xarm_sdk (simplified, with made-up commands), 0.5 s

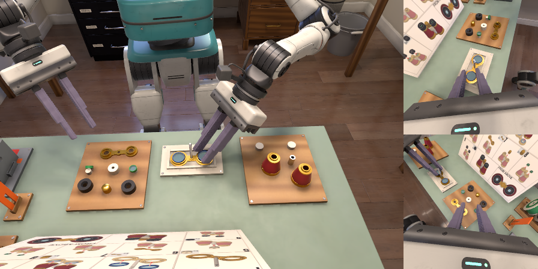R 464 -209 117, 49 38 -79, 62 -79 0, 35. L 504 55 33, 24 -58 -78, -92 -39 0, 29. Base. Camera 890 24 559, -64 5 -76, 11 99 -3
right.set_servo_cartesian([464.1, -209.0, 117.0, 179.9, -38.1, 38.2])
right.set_gripper_position(234)
left.set_servo_cartesian([503.9, 55.0, 32.9, 179.8, -38.9, -67.0])
left.set_gripper_position(191)
base.move(0.0, 0.0, 0.0)

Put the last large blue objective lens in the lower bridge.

left.set_servo_cartesian([503.9, 55.1, 33.1, 179.9, -38.8, -66.9])
left.set_gripper_position(244)
